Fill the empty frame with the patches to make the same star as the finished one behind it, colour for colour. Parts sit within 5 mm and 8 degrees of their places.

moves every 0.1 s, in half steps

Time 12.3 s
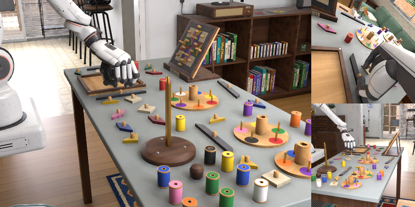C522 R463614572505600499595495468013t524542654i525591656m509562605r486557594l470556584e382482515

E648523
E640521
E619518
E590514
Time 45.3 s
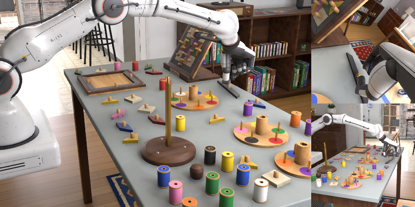C522 R570614584503600504555495583013t525542654i525591656m509562605r486557594l470556584e462529508

hold
hold
hold
R496508498t500505500i500496500
R496518500
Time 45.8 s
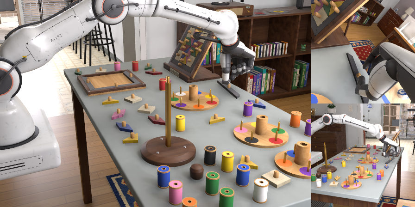C522 R570615584503600504555495583012t525543654i525591656m509562605r486557594l470556584e462529508

R496524500i500496500
R498520499t500502500i501495500
R499514497
R499508497t500502500i501495500
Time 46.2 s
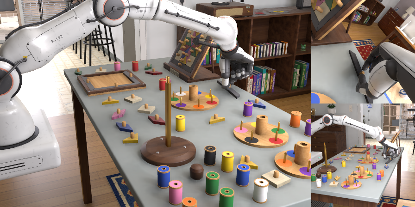C522 R570619584503600504555495583004t525548654i526585656m509562605r486557594l470556584e463531508

Rt500503500i500495500
hold
Rt500503500i500495500
Rt500499500i500499500
Rt500501499i500498499m499500499r500500499l500500499
